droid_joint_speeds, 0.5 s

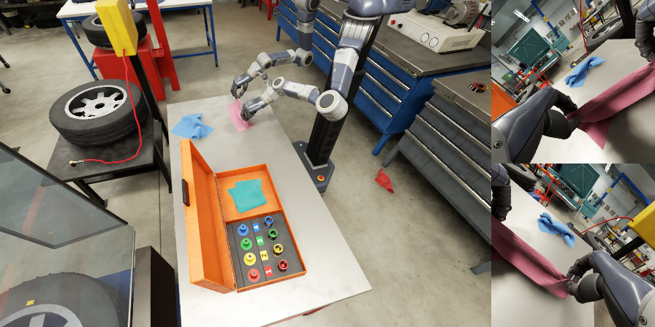R joints -15 -5 -4 102 -16 -48 20, 478 -106 67, 24 2 -97, 97 5 24, 1, tips 16 42 122, 24 58 125, 5 58 124, -10 43 56, -22 42 51. L joints 48 53 -120 101 -8 -62 89, 479 100 66, 24 -2 -97, -97 5 -24, 0, tips 17 -44 122, 24 -57 124, 5 -53 123, -10 -43 56, -22 -42 51. Torso joints 681. Base. Camera 720 992 817, -16 -61 -77, -97 26 -1

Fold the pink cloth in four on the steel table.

[0.06, -0.41, -0.14, -0.03, -0.59, 0.59, 0.58, 1.00, 0.000, 0.000, 0.000, 0.000, 0.000, 0.000, 0.000, 0.000, 0.000, 0.000, 0.000, 0.000, 0.000, 0.000, 0.000, 0.22, -0.21, -0.46, -0.03, -0.73, -0.08, 0.41, 1.00, 0.000, 0.000, 0.000, 0.000, 0.000, 0.000, 0.000, 0.000, 0.000, 0.000, 0.000, 0.000, 0.000, 0.000, 0.000, 0.000, 0.000, 0.000, 0.000]
